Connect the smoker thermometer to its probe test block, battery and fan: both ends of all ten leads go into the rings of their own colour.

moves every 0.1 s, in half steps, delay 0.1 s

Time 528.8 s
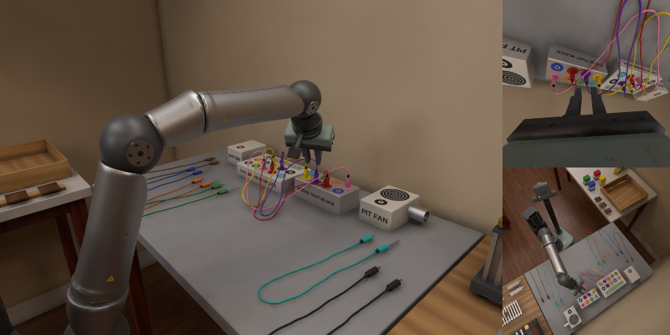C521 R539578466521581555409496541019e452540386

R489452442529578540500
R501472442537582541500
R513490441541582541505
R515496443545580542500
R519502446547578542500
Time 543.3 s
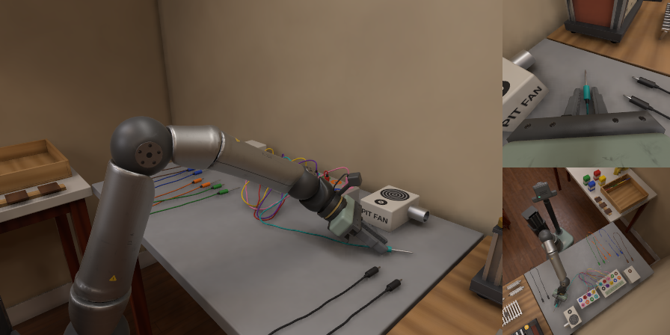C521 R573613416578558476470500404021e456542388

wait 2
R498502500
R496492501502500502500
R492476501507500507500
R486452502520502517500
R479434503533504530500
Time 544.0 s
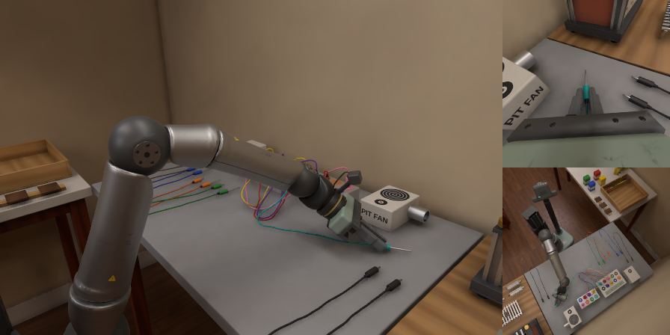C521 R572611416576561478470502404012e455541387

R473426509545508540500
R468424514553512547500
R455424523560518554500
R439426533567526563500
R426430543568536567500
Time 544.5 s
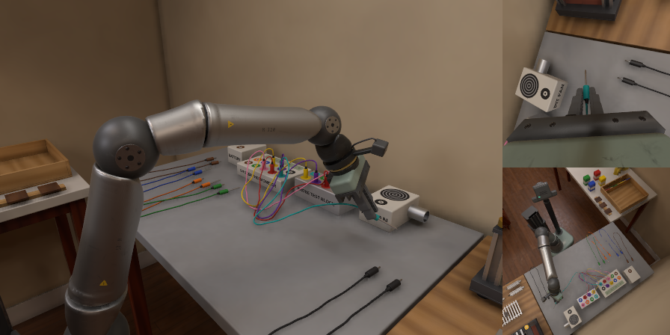C521 R563591419547588504455528415012e453540380

R419438552564546568500e524508483
R417442564558556568500
R424442579548566564500
R431440598543568558500
R446442610541570545500
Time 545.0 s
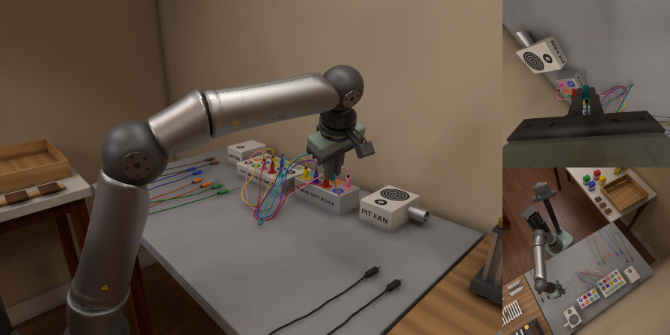C521 R543574435505588548409523467012e456541378

R469452617538566531500
R492464628534556516500
R516478629530538506500
R536492629522518501500
R544518618508504499500
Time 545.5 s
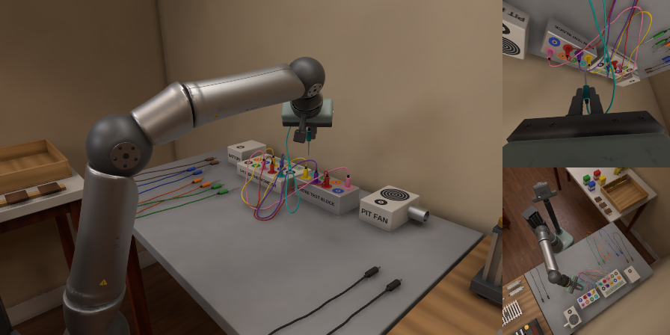C521 R537562468517569571403500522012e451539382

R540550602488500502500
R527570574473500505500
R517584542469500506500
R506574517475500505500
R501554506488500502500
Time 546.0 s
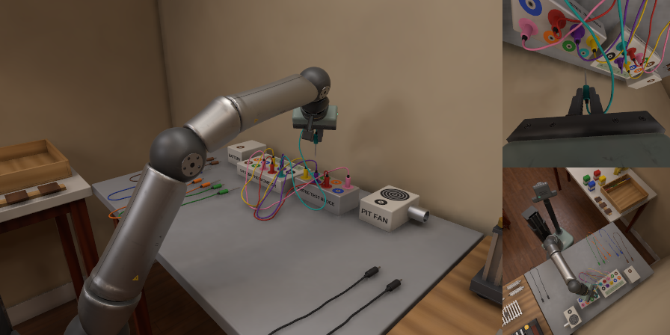C521 R545575491515577562403500524012e469550398

R500528500
R500510498498500500500
hold
hold
hold
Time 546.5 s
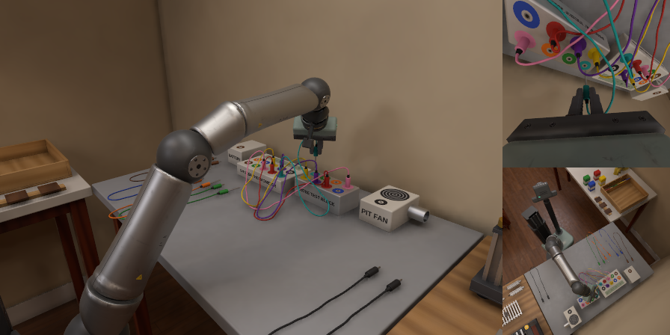C521 R545582492514581557403500524012e470551400

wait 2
R502512500
R502522500
R500520500
R500514500
R500516500
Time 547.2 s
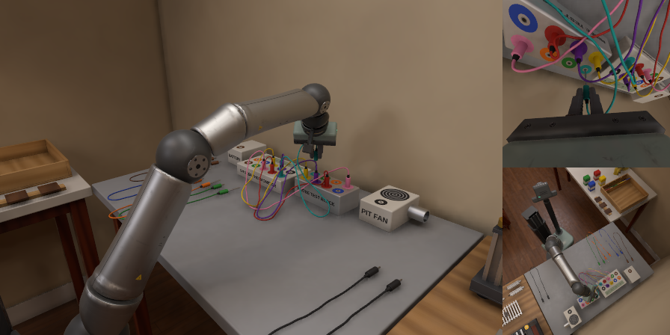C521 R546586492514581557403500524012e470551400

R500520500
R500524500
R500532500
R500538500
R500546500
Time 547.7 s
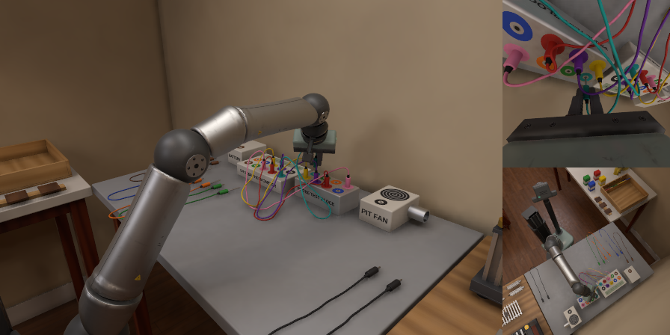C521 R546592492515581557403500524012e470551399

R502552500494500503500
R502550502492500503500
R501538504
R502530502
R502518502496500503500
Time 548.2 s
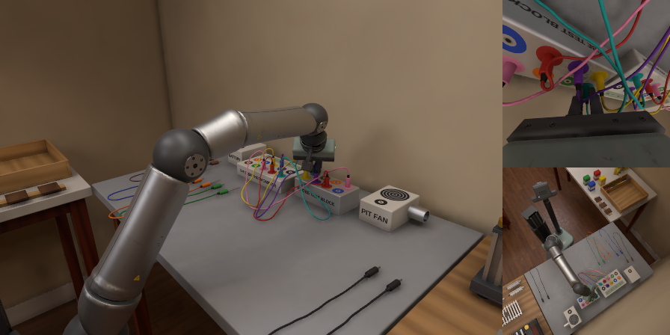C521 R545597492515581557403501524012e469550399

R502506500498500502500
R502504500500500502500
R502502500
hold
hold
R502502500500500502510
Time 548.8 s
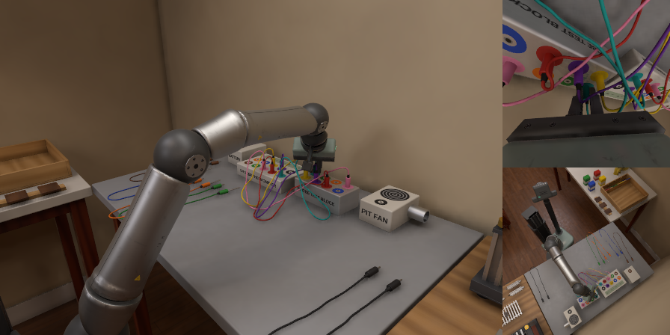C521 R546597492515581557403500524012e469550398

R502502500500500502507
hold
R498500502
R498494498
R497482492
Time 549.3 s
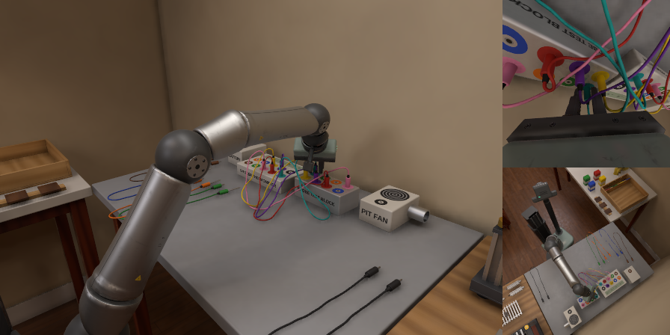C521 R546597492514581557403500524018e470551399

R493460477
R489436460500500498500
R478424449498488488503
R457418444494470469500
R424432460488452452504
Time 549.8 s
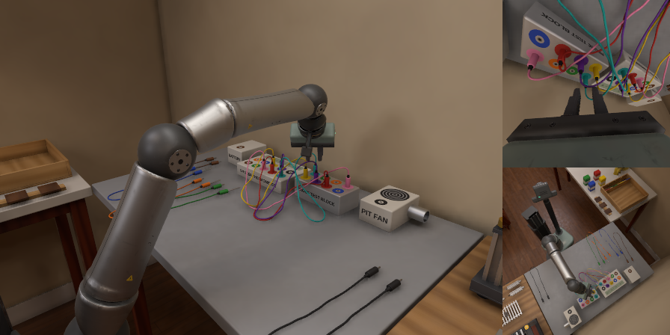C521 R542582483516581557402507518022e464546394

R393458487483440439500
R376482511478434435500
R372490520474432430500
R376496525468430430500
R380498527464430431500
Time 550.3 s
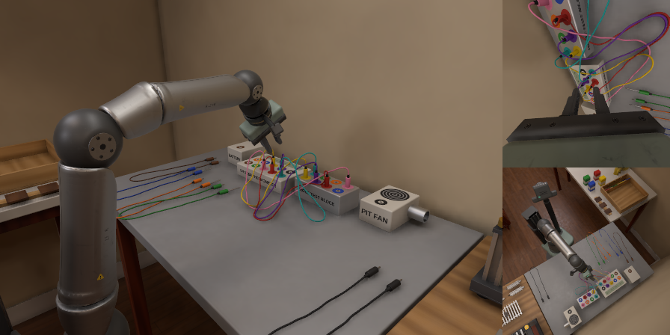C521 R511574482531577555430558457026e437537382

R381502530460432431500
R379506529458432432500
R375512531454434436500
R375522533449436437500
R387544532449440441500
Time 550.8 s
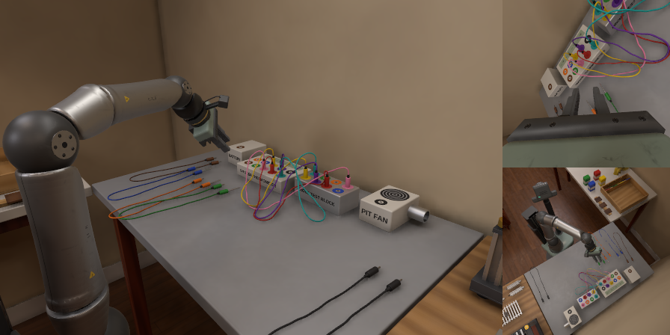C521 R478576491546574549514548413026e422536377

R412572529452448450500
R445590523461460461500
R478590515471472474500
R499576508484484486500
R505552505495492495500
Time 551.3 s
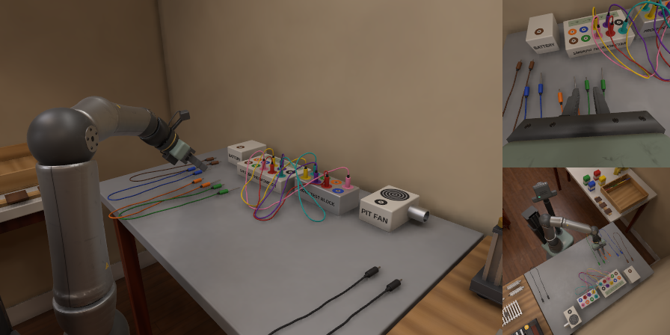C521 R461596497556572541558502418026e427536383

R504528502
R502512500
hold
hold
hold
